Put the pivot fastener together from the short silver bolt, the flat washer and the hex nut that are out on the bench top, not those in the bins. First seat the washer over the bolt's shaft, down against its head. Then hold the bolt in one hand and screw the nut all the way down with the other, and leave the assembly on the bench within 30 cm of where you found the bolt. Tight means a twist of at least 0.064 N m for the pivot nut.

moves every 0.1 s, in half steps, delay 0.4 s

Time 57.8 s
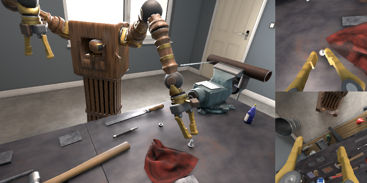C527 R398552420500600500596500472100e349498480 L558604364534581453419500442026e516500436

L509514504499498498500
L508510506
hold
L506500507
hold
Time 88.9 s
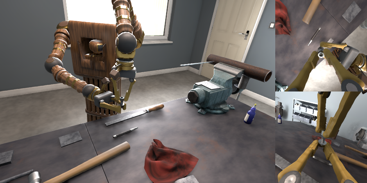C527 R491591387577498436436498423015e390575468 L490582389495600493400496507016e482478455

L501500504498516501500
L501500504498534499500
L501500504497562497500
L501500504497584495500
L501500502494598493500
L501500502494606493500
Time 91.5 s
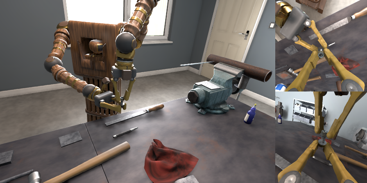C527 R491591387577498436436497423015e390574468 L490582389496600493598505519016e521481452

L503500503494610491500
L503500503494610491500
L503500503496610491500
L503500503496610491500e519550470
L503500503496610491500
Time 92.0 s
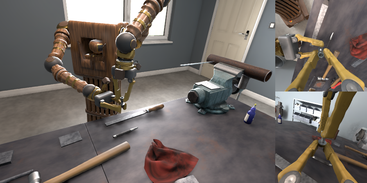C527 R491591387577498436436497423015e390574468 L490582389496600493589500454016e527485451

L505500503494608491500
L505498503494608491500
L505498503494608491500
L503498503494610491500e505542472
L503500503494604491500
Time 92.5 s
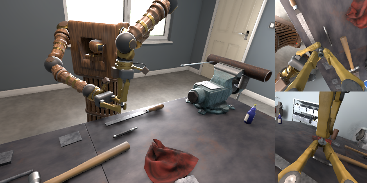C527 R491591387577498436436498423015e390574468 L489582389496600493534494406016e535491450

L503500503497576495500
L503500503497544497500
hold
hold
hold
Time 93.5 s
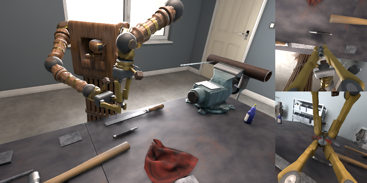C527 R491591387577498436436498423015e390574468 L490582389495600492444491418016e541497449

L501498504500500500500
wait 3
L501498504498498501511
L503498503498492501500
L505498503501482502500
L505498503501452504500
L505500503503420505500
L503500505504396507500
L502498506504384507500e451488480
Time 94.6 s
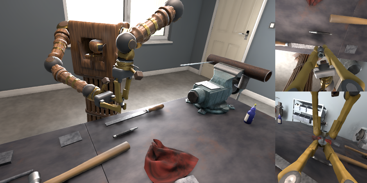C527 R491591387577498436436498423015e390574468 L489582389495600492444491418027e541497449

L502498506504380507500
L503498503504384507500
L503498503503414505500
L503496503503450503500
hold
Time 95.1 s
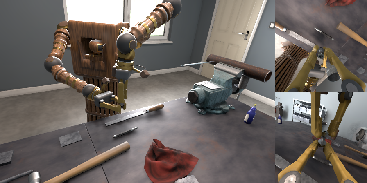C527 R491591387577498436436498423015e390574468 L490582389496600492499492400027e537492450

hold
hold
L501498504
L501498504500498500500
L501498504500494500500
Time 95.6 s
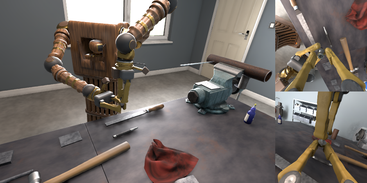C527 R491591387577498436436498423015e390574468 L490582389497600493543495410027e533490450

L501498504501482502500
L501498504501444504500
L501498504502404508500e455496479
L501498504503374510500
L501498504503358510500
L501498504505352511500
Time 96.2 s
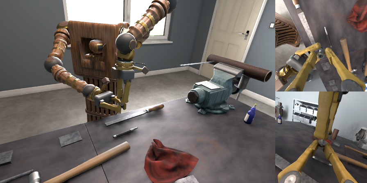C527 R491591387577498436436498423015e390574468 L490582389496600493549496413027e533489450

L501498504505350511500
L501496504505350511500e429494481
L503496503505350511500
L501496504505350511500
L501498504505358511500
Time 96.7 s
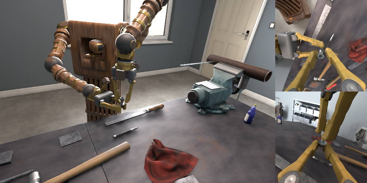C527 R491591387577498436436498423015e390574468 L490582389497600493599503490027e522482452

L501498502502396508500
L501498502501440504500
hold
hold
hold
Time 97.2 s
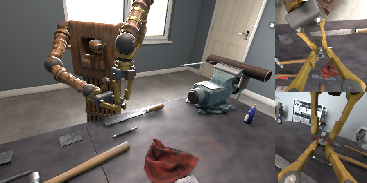C527 R491591387577498436436498423015e390574468 L490582389497600493569507572027e513478453

hold
L501498504500506500488
L502498506499518498500
L501498504497558497500
L501498504496602493500e539538469
L501498504495634489500
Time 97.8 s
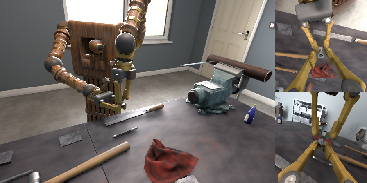C527 R491591387577498436436498423015e390574468 L490582389497600493556508583027e509477453

L503498503495650487500
L501498504495656487500e557552464
L501498504495658487500
L501498504495658489500
L501498504495658489500
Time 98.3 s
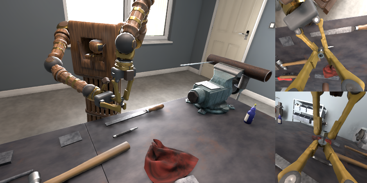C527 R491591387577498436436498423015e390574468 L490582389497600493585507552017e515479453

L501498504495658487500e541560467
L502498506495658487500
L503498505495658487500
L503498505495658487500
L503498505495658487500e521556470
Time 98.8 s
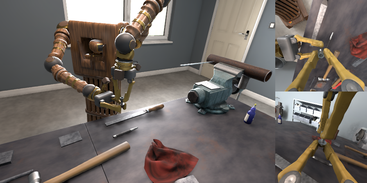C527 R491591387577498436436498423015e390574468 L490582389497600493581498441017e529487450

L502498506495658487500
L503498505497658488500
L503498505496658486500
L503498505496658486500e503546472
L503498505495650489500
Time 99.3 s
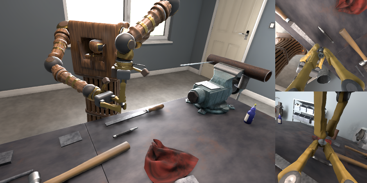C527 R491591387577498436436498423015e390574468 L489582389497600492486492401017e538494449

L503498505498610492500
L503498505498566494500
L503498505499528498500
hold
hold
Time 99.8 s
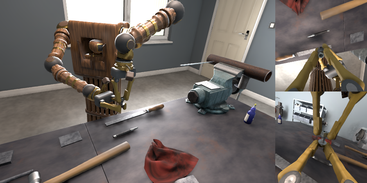C527 R491591387577498436436498423015e390574468 L490582389497600492411494455017e542500448

hold
L502498506500492500510
L502498506500480500500
L501498504501442504500
L501498504502402508500
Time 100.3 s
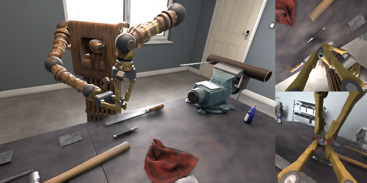C527 R491591387577498436436497423015e390574468 L490582389497600492402495482017e544502448

L501498502503370510500e460488480
L501496504503356512500
L501496504505350511500
L501496504505348511500
L501496502503348512500
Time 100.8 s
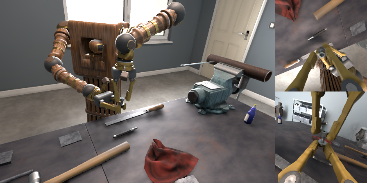C527 R491591387577498436436498423015e390574468 L490583390497600492409494460027e543500448

L502496501503348512500e446482483
L503496503503348512500
L503498503503348512500
L501496504503348512500
L501498504505348511500e435484480
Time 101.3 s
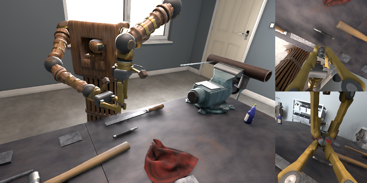C527 R491591387577498436436498423015e390574468 L490582389497600493485492401027e538494449

L501496504505348511500
L501498504503348512500
L501498504503348512500
L501498504503348512500e429492481
L501496504503348512500
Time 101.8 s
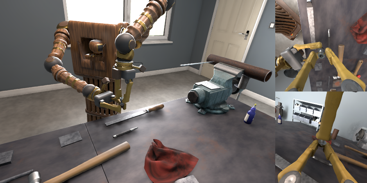C527 R491591387577498436436498423015e390574468 L490582389497600493583498445027e527485451

L501498504503348512500
L501498504503348512500
L501498504503356512500
L501498502503394510500
L501498502502438506500
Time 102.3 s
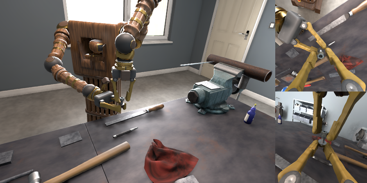C527 R491591387577498436436498423015e390574468 L490582389497600493590506543027e515479453

hold
hold
hold
hold
L501498504499506498488
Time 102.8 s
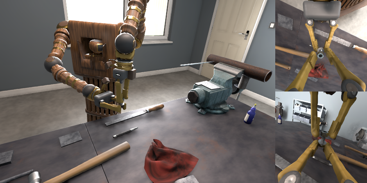C527 R491591387577498436436498423015e390574468 L490582389497600492536508593027e506477453

L501498504499518498500
L501498504498556494500e522530472
L502498506498596492500
L503498505496628491500
L503498505495642489500
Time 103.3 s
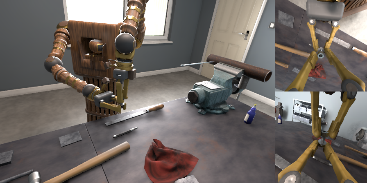C527 R491591387577498436436498423015e390574468 L490582389497600492534508594018e506477453

L503498503495648489500
L503498503497650488500e555552465
L503498503497650488500
L503498503497650488500
L503498503495648489500
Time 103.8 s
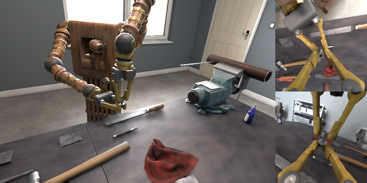C527 R491591387577497436436498423015e390574468 L490582389497600492591506541017e517479452

L503498503495648489500e541558468
L503498503495650489500
L503498503495650489500
L503498503495650489500
L503498503495650489500e521554470
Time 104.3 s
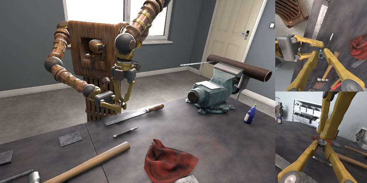C527 R491591387577498436436498423015e390574468 L490582389497600493588499452017e526485451

L503498505495650487500
L503498505495650487500
L503498505496650486500e509550471
L503498503497650488500
L503498503497650488500
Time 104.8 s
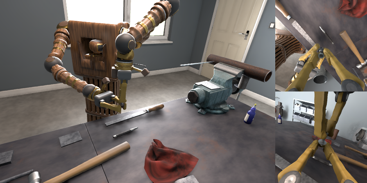C527 R491591387577498436436498423015e390574468 L490582389497600493505493400017e536492449

L503498503497642488500
L502498506498604492500
L502498506498560494500
L502498506499526498500
hold
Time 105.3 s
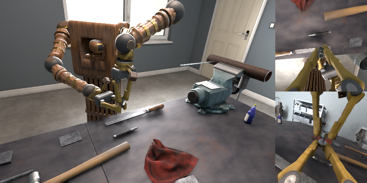C527 R491591387577498436436498423015e390574468 L490582389497600493413494452017e542500448

hold
hold
L503498505500492500510
L503498505501480502500
L502498506501442504500e472504478
